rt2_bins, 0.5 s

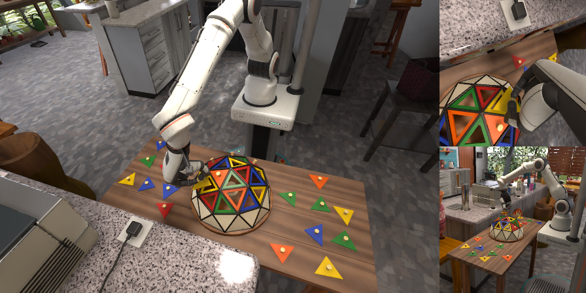R 609 -73 174, -44 40 -80, 35 -75 -56, 0, tips 24 50 154, 26 80 157, 9 64 92, -14 60 82, -31 59 74. Base. Camera 1008 186 789, -65 -29 -70, -36 93 -4

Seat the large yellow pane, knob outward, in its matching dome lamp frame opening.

0 129 133 123 129 128 129 255 128 128 128 128 128 128 128 128 128 128 128 128 128 128 128 128 128 128
